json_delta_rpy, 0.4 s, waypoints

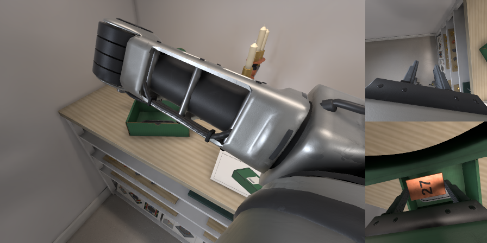R 618 -322 124, 18 -16 -97, -67 -74 0, 89. L 434 149 225, 38 0 -93, 0 -100 0, 39. Base. Head -40 42. Camera 104 -54 487, 57 -48 -67, -64 -77 0

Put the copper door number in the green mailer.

{"right": {"position": {"x": 2.4, "y": -2.5, "z": -39.0}, "rotation": {"roll": -0.2, "pitch": -0.2, "yaw": 0.1}, "grip": 0.72}, "left": {"position": {"x": -0.1, "y": 0.2, "z": -0.1}}, "base": {"forward": 0.0, "left": 0.1, "turn_left": 0.0}, "head": {"pan": 0.2, "tilt": 0.0}}
